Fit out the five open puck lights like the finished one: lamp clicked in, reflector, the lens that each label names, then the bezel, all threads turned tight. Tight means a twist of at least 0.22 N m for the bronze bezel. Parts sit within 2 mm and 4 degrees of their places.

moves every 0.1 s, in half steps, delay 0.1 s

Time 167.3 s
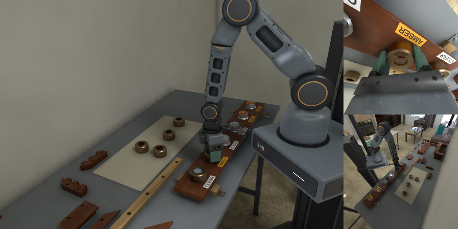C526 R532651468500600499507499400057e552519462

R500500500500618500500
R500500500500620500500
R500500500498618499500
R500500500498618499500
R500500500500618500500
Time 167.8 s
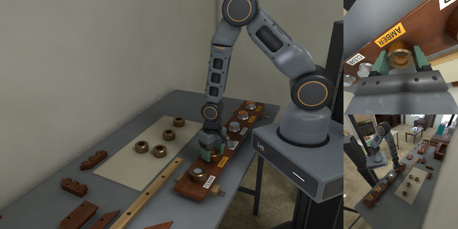C526 R532651468499600499414499449057e552519462

R500500500501618498500
R500500500500618497500
R500500500498614499500
R500500500498592499500
R499500502500568497500
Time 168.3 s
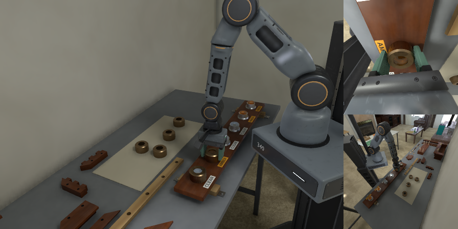C526 R532651468499600500414499551058e552519462

R499500502500542500500
R498500499500524500500
R497500500500512500500
hold
R499500502500504500500
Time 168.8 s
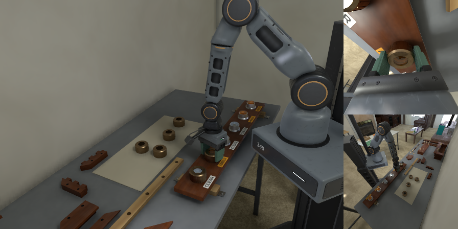C526 R532651468500600500437500577057e552519462

hold
hold
R500500500500502500513
hold
hold
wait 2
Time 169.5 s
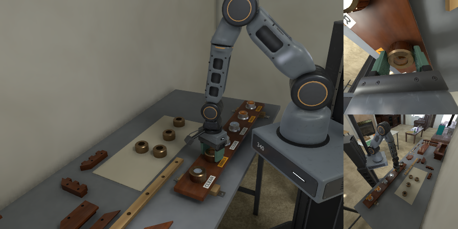C526 R532651468500600500437500578062e552519462

hold
R500496500
R497474500
R491452506500494500500
R465456519500464500500
